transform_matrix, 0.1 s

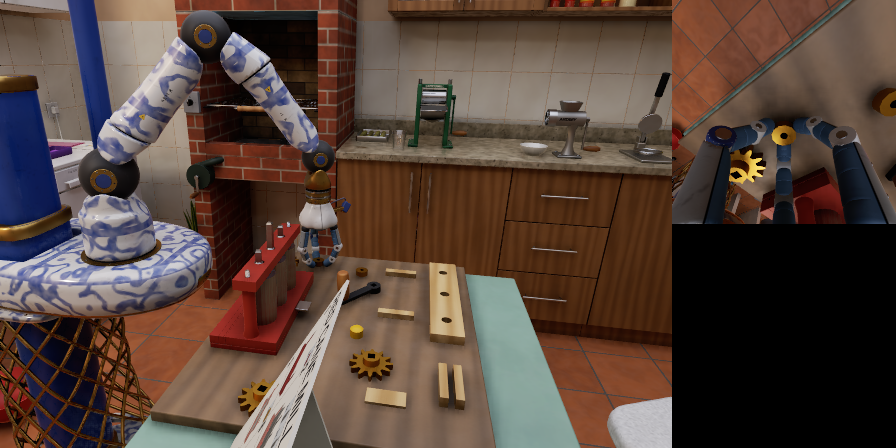R 454 176 36, 0 0 -100, 42 -91 0, 24, tips 0 -21 147, 18 10 147, -16 9 148. Base. Camera 688 -783 496, -18 92 -35, 98 20 1
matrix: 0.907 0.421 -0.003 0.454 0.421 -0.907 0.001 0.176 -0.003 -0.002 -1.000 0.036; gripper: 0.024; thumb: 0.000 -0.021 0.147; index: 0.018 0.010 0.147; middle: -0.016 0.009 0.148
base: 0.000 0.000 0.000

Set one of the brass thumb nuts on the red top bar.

matrix: 0.907 0.421 -0.004 0.455 0.421 -0.907 0.000 0.176 -0.003 -0.002 -1.000 0.036; gripper: 0.009; thumb: 0.000 -0.017 0.145; index: 0.013 0.007 0.144; middle: -0.010 0.006 0.144
